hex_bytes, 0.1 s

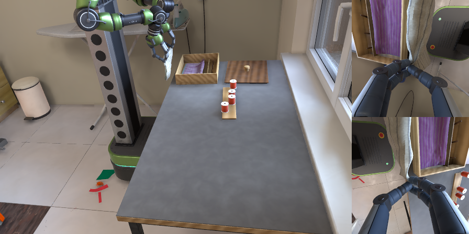R -130 585 1456, 29 95 -5, 94 -30 -16, 0, tips 0 -5 145, 12 5 147, -12 4 147. L -96 586 1665, 29 95 -5, -94 30 16, 0, tips 0 4 144, 12 -9 147, -12 -4 147. Base. Camera 729, -6 55 83, 99 11 0

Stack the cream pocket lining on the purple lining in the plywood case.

800800800800800800FFF800800800800800800800800800800800800800800800FEE800800800800800800800800800800844801
